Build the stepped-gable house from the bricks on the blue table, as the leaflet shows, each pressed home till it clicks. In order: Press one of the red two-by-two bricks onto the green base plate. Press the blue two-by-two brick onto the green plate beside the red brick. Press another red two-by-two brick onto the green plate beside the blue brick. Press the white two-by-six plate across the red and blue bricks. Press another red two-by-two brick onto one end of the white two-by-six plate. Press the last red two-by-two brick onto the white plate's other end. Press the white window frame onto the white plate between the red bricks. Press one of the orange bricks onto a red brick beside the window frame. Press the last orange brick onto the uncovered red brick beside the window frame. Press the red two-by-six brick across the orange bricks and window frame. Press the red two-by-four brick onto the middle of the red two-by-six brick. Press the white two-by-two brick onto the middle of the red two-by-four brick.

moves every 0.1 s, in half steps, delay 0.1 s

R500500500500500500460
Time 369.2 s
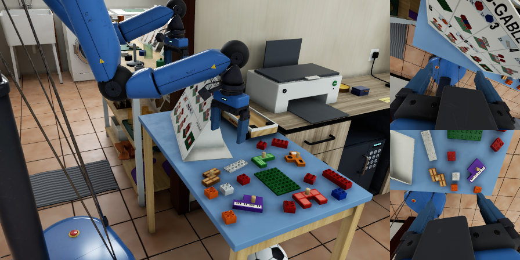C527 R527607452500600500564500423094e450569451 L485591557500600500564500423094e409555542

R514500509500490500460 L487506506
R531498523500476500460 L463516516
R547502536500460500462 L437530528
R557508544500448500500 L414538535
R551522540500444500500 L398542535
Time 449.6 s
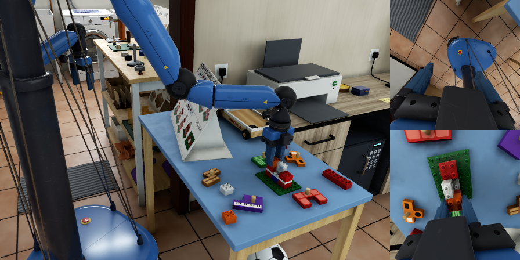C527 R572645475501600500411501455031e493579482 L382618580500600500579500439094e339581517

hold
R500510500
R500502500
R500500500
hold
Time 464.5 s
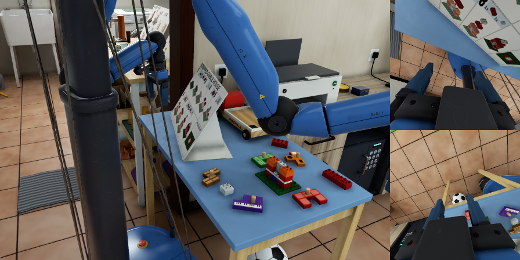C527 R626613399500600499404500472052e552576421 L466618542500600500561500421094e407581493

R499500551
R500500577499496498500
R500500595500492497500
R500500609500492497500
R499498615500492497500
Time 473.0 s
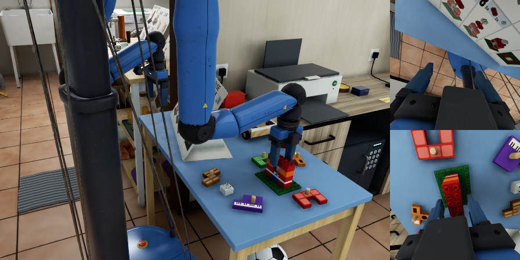C527 R576640468500600500411500455052e504591434 L466618542500600500561500421094e407581493

R504456520500494500500
R512466545501488502500
R522480577500480503500
R528492605498474501500
R531498618500468500500
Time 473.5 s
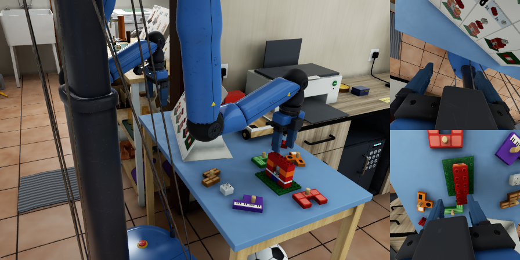C527 R578630478500600500415500447052e512590438 L466618542500600500561500421094e407581493

R531500621500466500500
R531500621502464499500
R533500620503464500500
R531506611501466502500
R527516601502470499500
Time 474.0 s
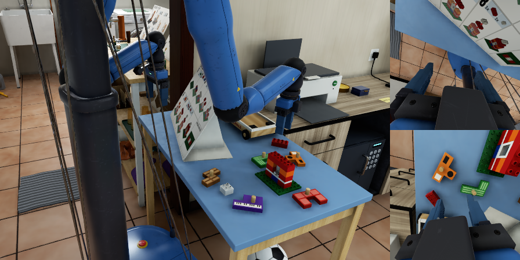C527 R587630511500600499437499423052e530584458 L466618542500600500561500421094e407581493

R520538578502474499500
R514558549503478500500
R510564526503482500500
R505560512502486499500
R501550504502490499500
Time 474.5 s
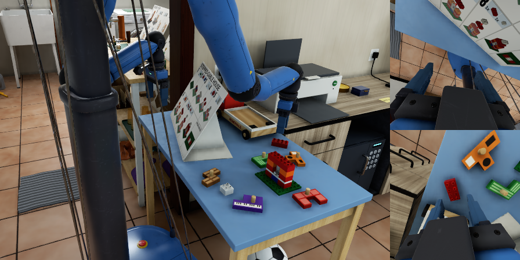C527 R592642530499600499457499410052e539575472 L466618542500600500561500421094e407581493

R500540500
R502522499
hold
hold
R499500498
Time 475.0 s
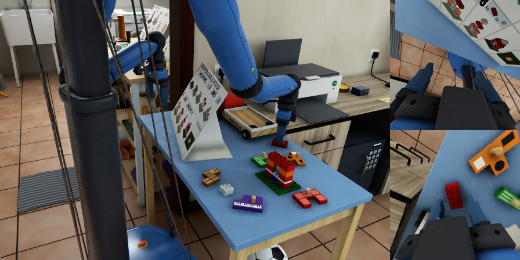C527 R592651531500600500461500408052e540573473 L466618542500600500561500421094e407581493

hold
R501510502500498500500
R504524502
R504528499500498500500
R502524499500498500460
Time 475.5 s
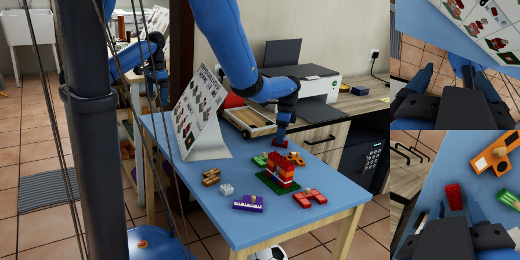C527 R593653531500600500462500408052e541572474 L466618542500600500561500421094e407581493

R500516500502500499460
R500510500502500499460
hold
R500500500500500500460
R500500500500500500490
